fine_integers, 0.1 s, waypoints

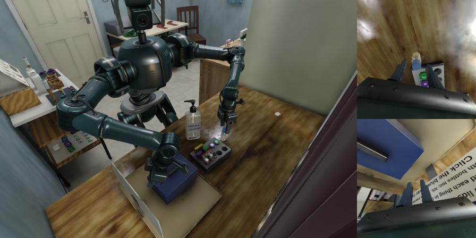R 445 -344 134, -27 -32 -91, 75 -66 1, 20. L 460 128 89, 0 0 -100, 85 -52 0, 50. Base. Camera 799 -509 744, -56 52 -65, 71 71 -5
44501,-34427,13450,26397,11952,-5771,2018,45978,12789,8900,-27402,-15345,-74,4975,0,0,0

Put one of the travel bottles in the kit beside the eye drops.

44534,-34469,13443,26352,12073,-5684,2018,45955,12810,8064,-27288,-15508,-13,4976,61,-71,-3
